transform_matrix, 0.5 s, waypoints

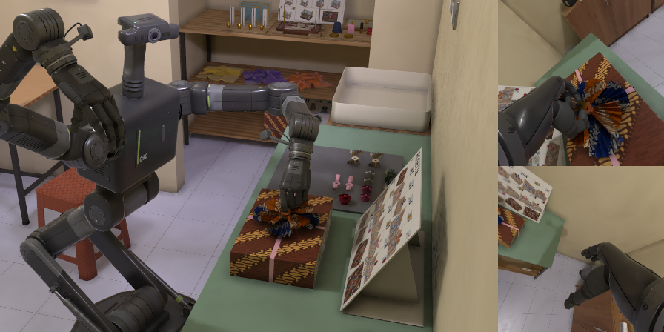R 353 -484 481, 0 0 -100, 100 0 0, 96, tips 15 -12 123, 21 106 124, 4 106 125, -13 107 122, -28 104 102. L 548 -2 120, 0 0 -100, -26 97 0, 8, tips 18 -30 107, 18 -62 107, 7 -44 68, -10 -42 60, -22 -40 54. Base. Camera 1149 -1321 977, -43 78 -45, 87 49 1
right matrix: 0.000 1.000 -0.001 0.353 1.000 0.000 -0.002 -0.484 -0.002 -0.001 -1.000 0.481; gripper: 0.096; thumb: 0.015 -0.012 0.123; index: 0.021 0.106 0.124; middle: 0.004 0.106 0.125; ring: -0.013 0.107 0.122; little: -0.028 0.104 0.102
left matrix: -0.967 -0.256 -0.005 0.548 -0.256 0.967 0.000 -0.002 0.005 0.001 -1.000 0.120; gripper: 0.008; thumb: 0.018 -0.030 0.107; index: 0.018 -0.062 0.107; middle: 0.007 -0.044 0.068; ring: -0.010 -0.042 0.060; little: -0.022 -0.040 0.054
base: 0.000 0.000 0.000

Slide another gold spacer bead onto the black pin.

right matrix: 0.000 1.000 -0.002 0.353 1.000 0.000 -0.001 -0.485 -0.001 -0.002 -1.000 0.481
left matrix: -0.967 -0.256 -0.004 0.549 -0.256 0.967 -0.001 -0.001 0.004 0.000 -1.000 0.102; gripper: 0.005; thumb: 0.018 -0.032 0.106; index: 0.019 -0.059 0.106; little: -0.021 -0.040 0.055
